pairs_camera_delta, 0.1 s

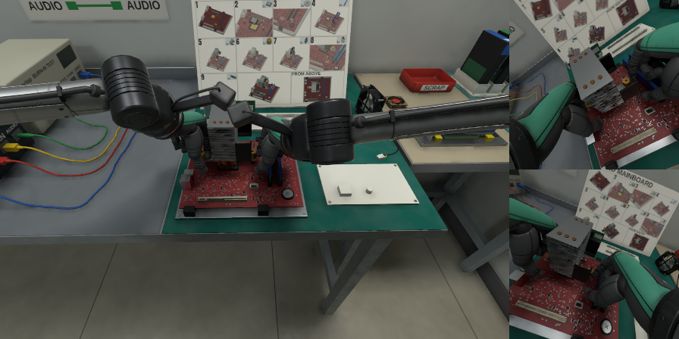R 10 -17 494, -33 57 75, 3 -79 61, 14, tips 15 29 124, 14 73 126, 6 43 74, -10 41 66, -21 39 59. L -99 -16 493, 14 74 66, -2 67 -74, 15, tips 15 -28 125, 17 -73 127, 6 -44 75, -10 -40 66, -21 -39 60. Base. Camera 402, 0 -69 -72

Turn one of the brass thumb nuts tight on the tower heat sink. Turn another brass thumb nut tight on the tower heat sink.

R: position x=-15 y=+10 z=-9 rotation rx=-0.4 ry=-2.0 rz=-1.5 grip=-14 thumb thumb_x=+0 thumb_y=+0 thumb_z=+0 index index_x=+5 index_y=-25 index_z=-6 middle middle_x=+0 middle_y=+0 middle_z=+0 ring ring_x=+0 ring_y=+0 ring_z=+0 little little_x=+0 little_y=+0 little_z=+0 | L: position x=-15 y=+8 z=-5 rotation rx=-0.5 ry=-1.9 rz=-1.2 grip=-11 thumb thumb_x=+0 thumb_y=+0 thumb_z=+0 index index_x=-1 index_y=+22 index_z=-6 middle middle_x=+0 middle_y=+0 middle_z=+0 ring ring_x=+0 ring_y=+0 ring_z=+0 little little_x=+0 little_y=+0 little_z=+0 | base forward=+0 left=+0 turn_left=+0.1
